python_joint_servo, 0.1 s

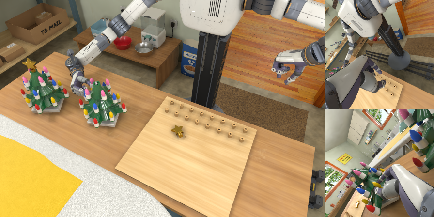R joints 22 41 -15 54 140 -67 -15, 586 -339 103, 1 100 -2, 100 -1 -2, 4, tips 15 33 125, 16 60 126, 7 44 70, -10 41 62, -21 39 56. L joints 84 78 -70 100 130 -110 -93, 379 380 303, 0 0 -100, 61 79 0, 10, tips 15 -29 124, 15 -65 125, 6 -43 74, -10 -40 66, -22 -39 60. Torso joints 721. Base. Camera 1127 301 843, -59 -31 -74, -46 89 0
right.servo_j([0.386, 0.720, -0.268, 0.934, 2.447, -1.166, -0.266])
right.gripper.move(0.004)
right.move_thumb(0.015, 0.033, 0.125)
right.move_index(0.016, 0.060, 0.126)
right.move_middle(0.007, 0.044, 0.070)
right.move_ring(-0.010, 0.041, 0.062)
right.move_little(-0.021, 0.039, 0.056)
left.servo_j([1.474, 1.360, -1.227, 1.750, 2.263, -1.926, -1.632])
left.gripper.move(0.010)
left.move_thumb(0.015, -0.029, 0.124)
left.move_index(0.015, -0.065, 0.125)
left.move_middle(0.006, -0.043, 0.074)
left.move_ring(-0.010, -0.040, 0.066)
left.move_little(-0.022, -0.039, 0.060)
torso.move(0.721)
base.move(0.000, 0.000, 0.000)

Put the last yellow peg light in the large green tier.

right.servo_j([0.390, 0.716, -0.270, 0.926, 2.443, -1.167, -0.268])
right.gripper.move(0.001)
right.move_thumb(0.016, 0.036, 0.124)
right.move_index(0.016, 0.057, 0.125)
right.move_middle(0.007, 0.044, 0.071)
right.move_ring(-0.010, 0.041, 0.063)
right.move_little(-0.021, 0.039, 0.057)
left.move_index(0.015, -0.064, 0.125)
left.move_little(-0.021, -0.039, 0.059)
